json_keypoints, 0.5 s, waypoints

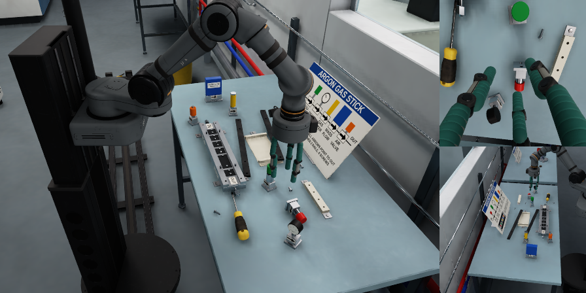R 592 -157 142, 1 1 -100, 38 93 1, 52. Base. Camera 404 -993 846, -1 81 -59, 100 1 0
{"arm": {"points": [590.6, -157.6, 261.5, 578.4, -190.4, 141.2, 605.9, -123.4, 141.9]}, "base": [0.0, 0.0, 0.000]}

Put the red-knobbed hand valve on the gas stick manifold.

{"arm": {"points": [612.0, -186.7, 238.0, 579.1, -196.6, 117.4, 648.8, -176.8, 118.6]}, "base": [0.0, 0.1, 0.000]}
